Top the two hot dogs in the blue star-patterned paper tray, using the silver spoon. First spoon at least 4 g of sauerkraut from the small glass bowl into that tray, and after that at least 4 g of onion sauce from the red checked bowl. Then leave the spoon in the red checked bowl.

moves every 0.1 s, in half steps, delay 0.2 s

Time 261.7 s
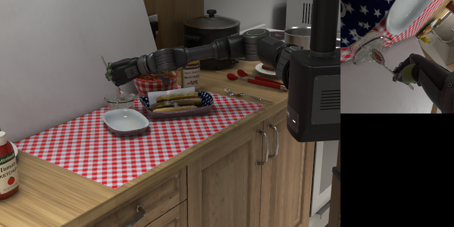C522 R446650715439512578428533439000t513543613i523554611m508556614r488548555l474546551e567623700

R490514487515498483500t508527488i500490496m497486492
R488512484518496481500
R488510484521496478500
R488510484521496478500
R489510483522496480500t508527488i498492497m497485492
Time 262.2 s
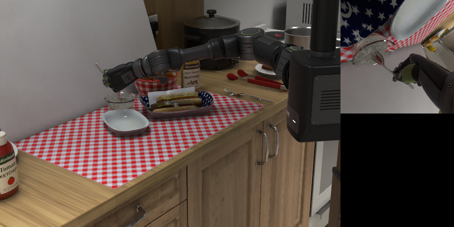C522 R443654713438510578435549442000t513543613i525554610m508556614r488548555l474546551e563622699

R489510483524496479500
R491512482524496479500
R492512483524496479500
R492514483524496479500
R492514486521496478500
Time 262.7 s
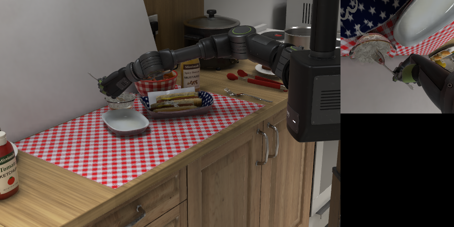C522 R440657709437506578448571453000t514543613i524554611m507556615r488548555l474546551e555619695

R497508490515498486500e481504489
R501502494t509527487i499490496m498484491
hold
R502496499
hold
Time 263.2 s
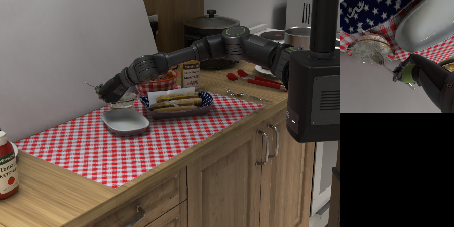C522 R439660707436503577458583462000t514543613i524555611m507556615r488548555l474546551e550619692

hold
hold
hold
hold
hold
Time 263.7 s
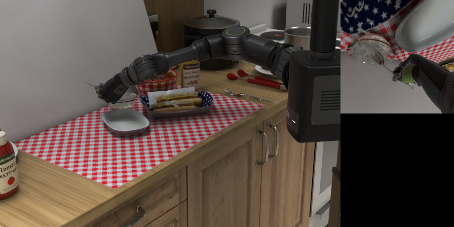C522 R439659707436504577458582462000t514543613i524554611m506556614r488548555l474546551e550619692

hold
hold
hold
hold
hold
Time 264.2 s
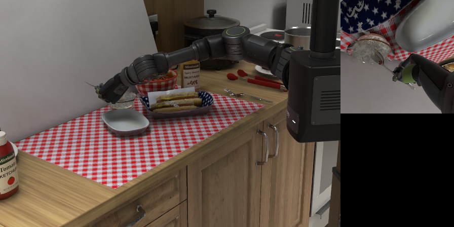C522 R439659707436503577458582462000t514543613i524554611m506556614r488548555l474546551e550619692

hold
hold
hold
hold
hold
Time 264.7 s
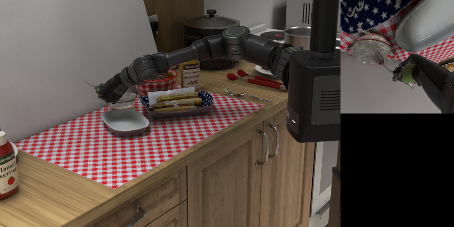C522 R439659707436503577458582462000t514543613i524554611m506556614r488548555l474546551e550619692

hold
hold
Rt509527488i499491497m499484491
hold
hold
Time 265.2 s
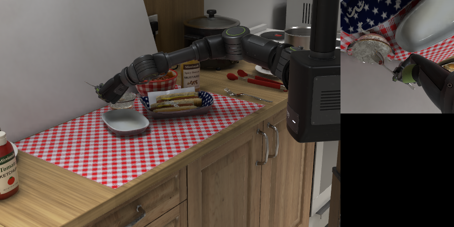C522 R439659707436504577458582462000t514543613i524554611m506556614r488548555l474546551e550619692

hold
hold
hold
Rt509527487m498483490
hold
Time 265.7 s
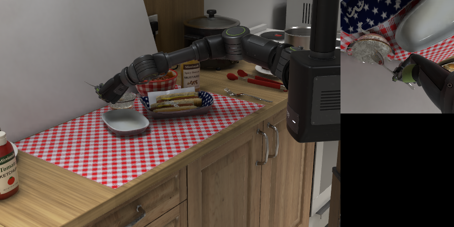C522 R439659707436503577458582462000t514543613i524554610m507556614r488548555l474546551e550619692

hold
hold
hold
hold
hold
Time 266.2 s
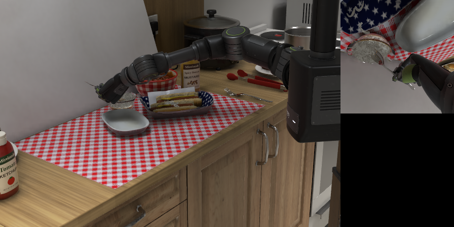C522 R439659707436504577458582462000t514543613i523554610m506556614r488548555l474546551e550619692

hold
hold
hold
hold
hold
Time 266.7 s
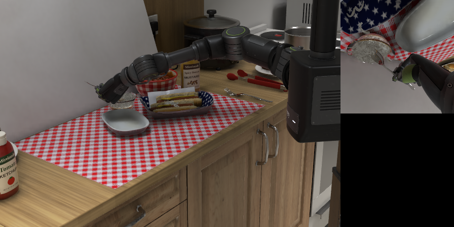C522 R439659707436504577458582462000t514543613i523554610m506555614r488548555l474546551e550619692

hold
hold
hold
hold
hold
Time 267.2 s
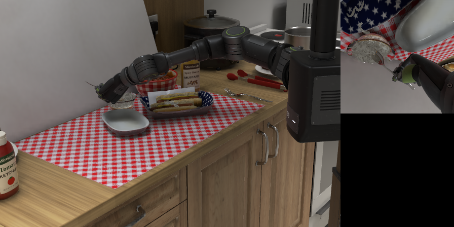C522 R439659707436504577458582462000t514542613i523554610m506555614r488548555l474546551e550619692

hold
hold
Ri500493497
hold
R502500499507498492500
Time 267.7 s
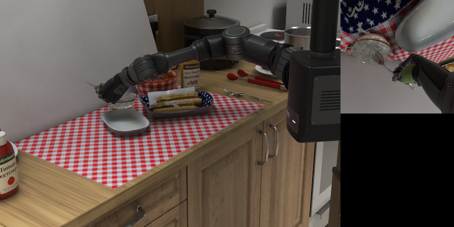C522 R439659707436504577458582462000t514542613i524554610m506555614r488548555l474546551e550619692

R502506499517498482500
R502508499520500480500
R504508499518500481500
R506506501515500486500
R507504502513498490500
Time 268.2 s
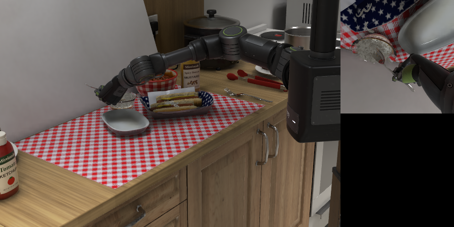C522 R439661706436503577468590470000t515542613i525554610m506555614r488548555l474546551e548618690

R508502501509498493500
R510502500506498495500
R508500501505500496500
R510500503505500496500
R510498503503498498500
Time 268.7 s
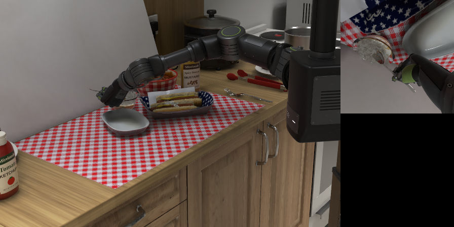C522 R440662707435501576475594478000t515542613i525554611m506554613r488548555l474546551e546618689

R511496504
hold
Rt507528487m499486492
hold
hold
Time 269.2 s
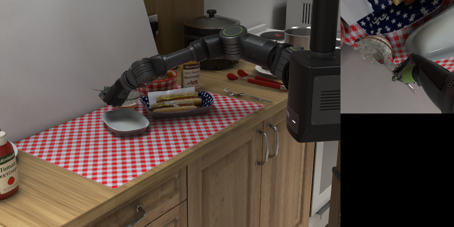C522 R442662708435501576477595479000t516542613i525555611m506554613r488548555l474546551e548618690

hold
hold
hold
hold
hold
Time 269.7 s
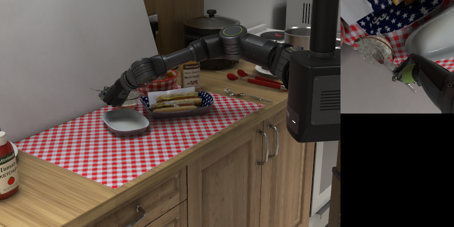C522 R442662708435501576477595479000t515542613i525555611m506554613r488548555l474546551e548618690

hold
hold
hold
hold
hold
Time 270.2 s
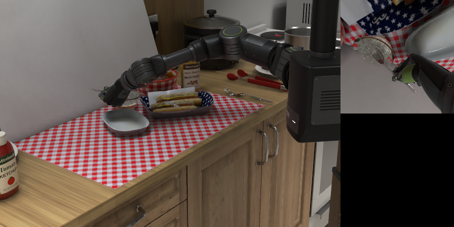C522 R442662708435501576477595479000t515542613i525555611m506554613r488548555l474546551e548618690

hold
hold
hold
hold
hold
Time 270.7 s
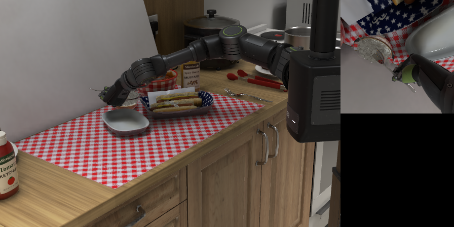C522 R442662708435501576477595479000t515542613i525555611m506554613r488548555l474546551e548618690

hold
hold
hold
hold
hold
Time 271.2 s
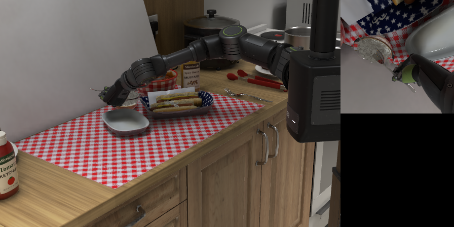C522 R442662708435501576477595479000t515542613i525555611m506554613r488548555l474546551e548618690

hold
hold
hold
hold
hold
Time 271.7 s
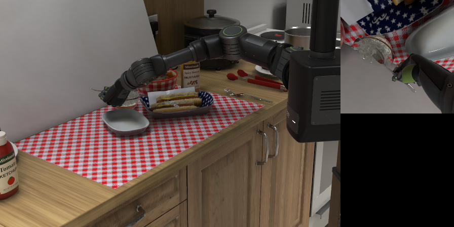C522 R442662708435501576477595479000t515542613i525555611m506554614r488548555l474546551e548618690

hold
hold
hold
hold
hold
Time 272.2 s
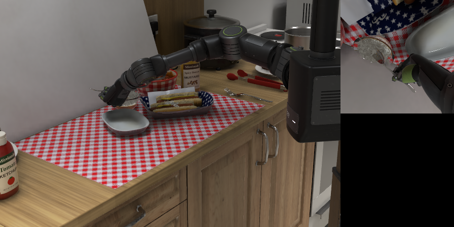C522 R442662708435501576477595479000t515542613i525555611m506554614r488548555l474546551e548618690

hold
hold
hold
hold
hold
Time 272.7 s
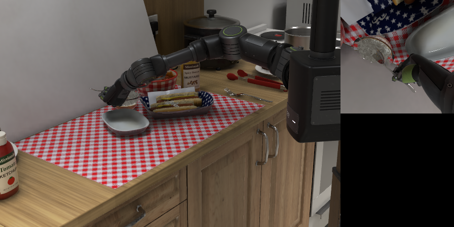C522 R442662708435501576477595479000t515542613i525555611m506554614r488548555l474546551e548618690

hold
hold
hold
hold
hold
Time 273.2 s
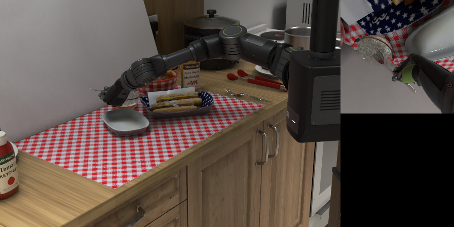C522 R442662708435501576477595479000t515542613i525555611m506554614r488548555l474546551e548618690

hold
hold
hold
R504498499
R508496504498498501500
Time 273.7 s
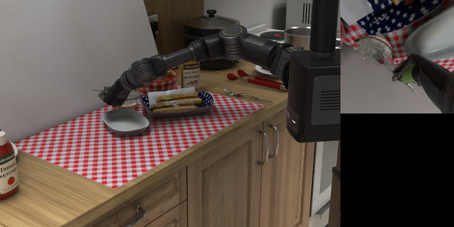C522 R442662708435501576477595479000t515542613i525555611m506554614r488548555l474546551e548618690

R513492507497496502500
R519490511495496504500
R519490511495496504500t506528486i499493497
R517492512497498502500
R514494512497498502500
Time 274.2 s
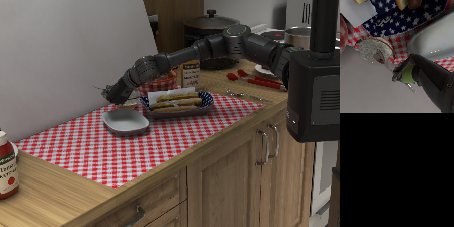C522 R444661710433502574476594476000t515542613i525555611m506554613r488548555l474546551e551618693

R512494509
R511494507
R509496505
R508496504
R508498504
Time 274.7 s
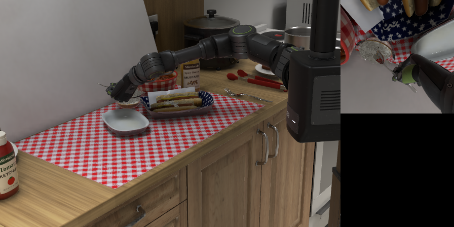C522 R447660713432502573475593474000t515543613i526555611m506554613r488548555l474546551e556619696

R508498507
R509496508
R509496508
R509496505
R508496504
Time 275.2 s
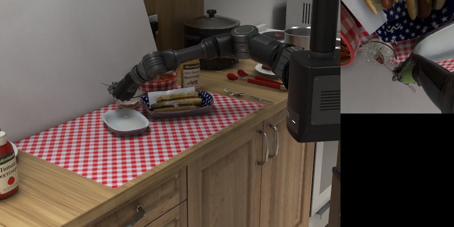C522 R449660714432502573475593474000t515543613i526555611m506554613r488548555l474546551e558619696

R507496502
hold
hold
hold
Rt507528487m499487492
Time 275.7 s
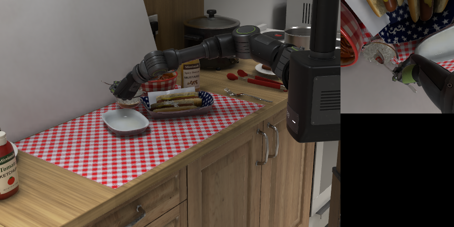C522 R450660715432502573475593474000t515543613i526555611m506554613r488548555l474546551e559619697

hold
hold
hold
hold
hold
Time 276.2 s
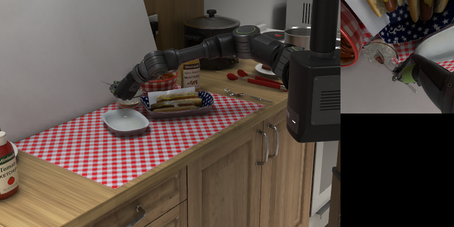C522 R450660715432502573475593474000t515543613i526555611m505554613r488548555l474546551e559619697

hold
Rm500488493
hold
hold
hold
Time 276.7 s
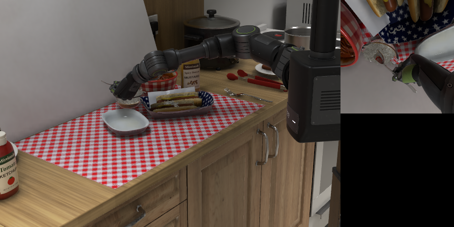C522 R450660715432502573475593474000t515543613i526555611m505554613r488548555l474546551e559619697

hold
hold
hold
hold
Ri498491496
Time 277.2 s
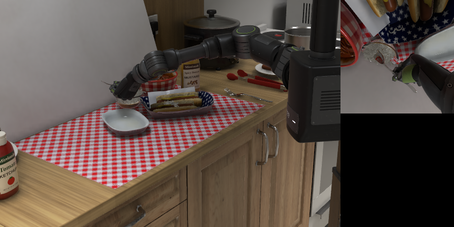C522 R450660715432502573475593474000t515543613i526555611m505554613r488548555l474546551e559619697

hold
hold
hold
hold
hold
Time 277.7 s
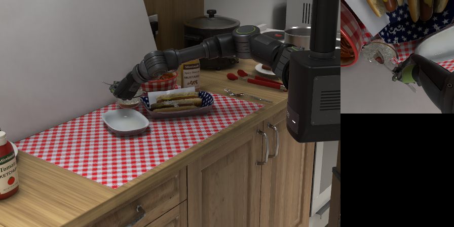C522 R450660715432502573475593474000t515543613i527555611m505554613r488548555l474546551e559619697

hold
hold
hold
hold
hold
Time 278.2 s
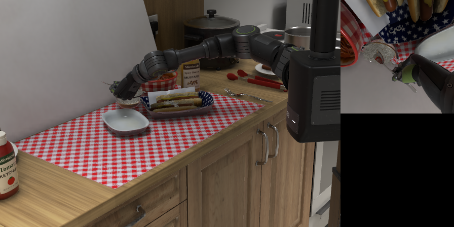C522 R450660715432502573475593474000t515543613i527555611m505554613r488548555l474546551e559619697

hold
hold
hold
hold
hold
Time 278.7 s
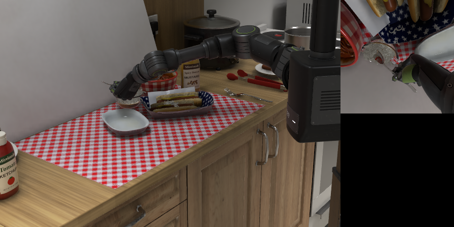C522 R450660715432502573475593474000t515543613i527555611m505554613r488548555l474546551e559619697

hold
Rt508528486i496490496
hold
hold
hold
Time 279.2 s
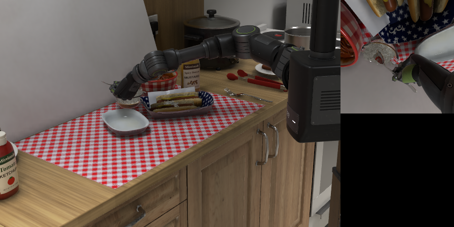C522 R450660715432502573475593474000t515543613i526555611m505554613r488548555l474546551e559619697

hold
hold
hold
hold
hold
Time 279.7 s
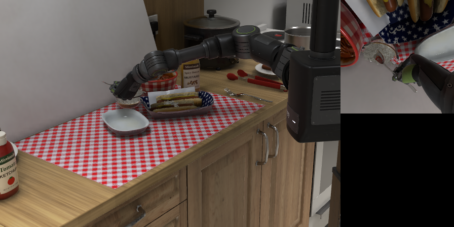C522 R450660715432502573475593474000t515543613i524555611m505554613r488548555l474546551e559619697

Rt507528487m500488494
hold
Rt506526488i499491496m500489494
R500500497504500495500t506523490i499492497m500491495
R499500496510500490500t505520492i500493498m500492496
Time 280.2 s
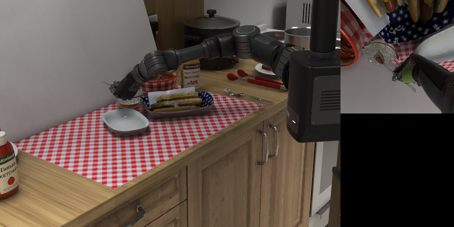C522 R450660715432502573475593474000t515543613i524555611m506554614r488548555l474546551e559619697

R498500494515500486500t505518493i499494498m499493496
R498500494515498486500t504517494i499494498
R498500494513498487500t504516494m499494497
R498502491513498487500t504515494
R498502491515500486500
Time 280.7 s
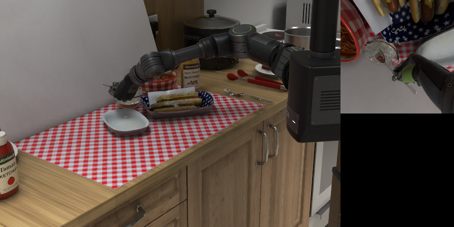C522 R449661715432502573484597483000t516543613i525557611m506554613r488548555l474546551e556618695

R497502490515498486500t503515495
R495502491516498488500t502514495m499495498
R497502492514498489500
R498500491516498488500
R499498488515498486500t502513495
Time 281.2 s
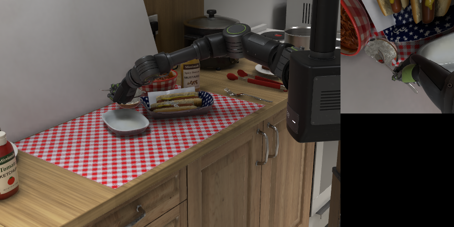C522 R448662713431501572496600495000t516543613i525557611m507554614r488548555l474546551e551617692

R497496487515498486500
R497494490514498489500
R497494490516496488500
R497494487517496487500
R497494487519498485500
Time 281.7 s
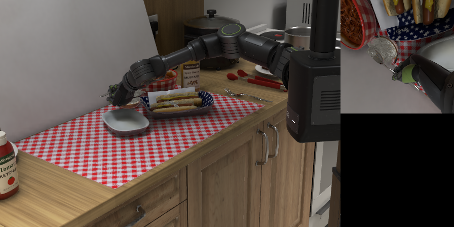C522 R447661711429499571507599508000t516544613i525557611m507554614r488548555l474546551e547616689

R497494487521498484500
R496494488522496486500
R497492490522496486500
R498494491515498491500
hold
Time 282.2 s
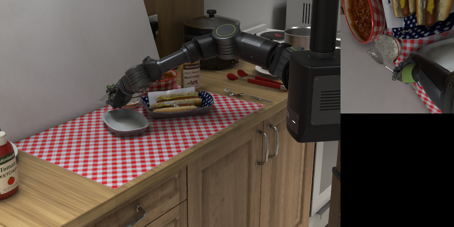C522 R445660708427496568519595526000t516544613i525557611m507554614r488548555l474546551e542615685

hold
Rt502512496
hold
hold
hold
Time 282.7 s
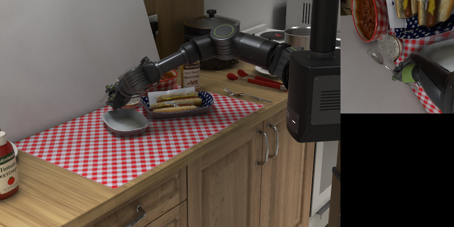C522 R445660707427495568522593530000t516544613i525557611m507554614r488548555l474546551e540615683

hold
hold
hold
hold
hold
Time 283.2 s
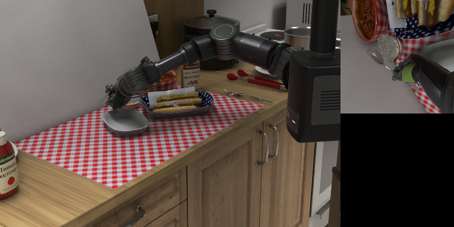C522 R445660707427495568522593530000t516544613i525557611m507554614r488548555l474546551e540615683

hold
hold
hold
hold
hold
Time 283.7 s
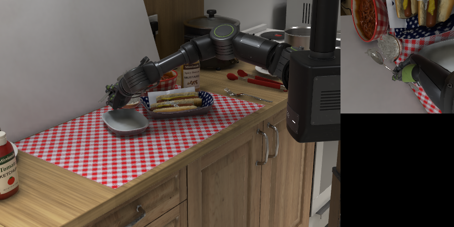C522 R445660707427495568522593530000t516544613i525557611m507554614r488548555l474546551e540615683

hold
hold
Rt501512496i499494498m499496498
hold
hold
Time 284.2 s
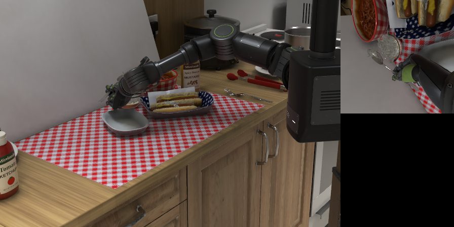C522 R445660707427495568522593530000t516544613i525557611m507554614r488548555l474546551e540615683

hold
hold
hold
hold
hold
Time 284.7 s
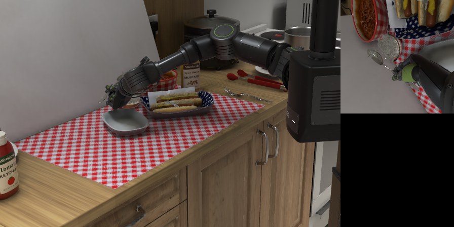C522 R445660707427495568522593530000t516544613i525557611m507554614r488548555l474546551e540615683

hold
hold
hold
hold
hold
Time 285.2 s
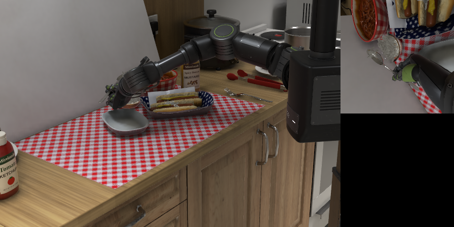C522 R445660707427495568522593530000t516544613i525557611m507554614r488548555l474546551e540615683

hold
hold
hold
hold
hold
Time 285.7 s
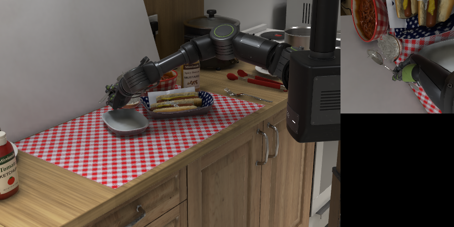C522 R445660707427495568522593530000t516544613i525557611m507554614r488548555l474546551e540615683

hold
hold
hold
hold
hold
